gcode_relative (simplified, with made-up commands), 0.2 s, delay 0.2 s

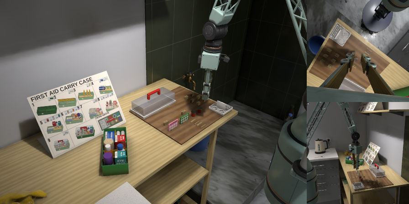R 557 -4 165, 0 3 -100, -47 88 2, 28. Camera -123 1015 847, 62 -58 -52, -69 -73 0

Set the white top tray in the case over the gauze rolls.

G91 G1 X-6.5 Y-49.1 Z-10.9 A0.2 B0.2 C-9.7 S28.0
